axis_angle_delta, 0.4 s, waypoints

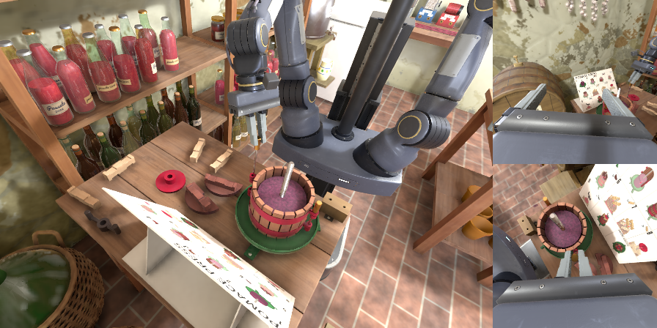R 407 -197 1047, 22 32 -92, 83 -56 0, 13. L 331 278 1200, 82 -57 -7, -57 -81 -14, 110. Base. Camera 850 -43 1439, -64 -26 -72, -44 89 7

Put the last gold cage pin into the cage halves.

right position: 0.1 0.0 -1.1; rotation: -0.58 0.70 0.42 0.8; gripper: 0.0
left position: 0.0 0.0 0.0; rotation: -0.48 -0.79 -0.38 0.1
base: 0.0 0.0 0.0
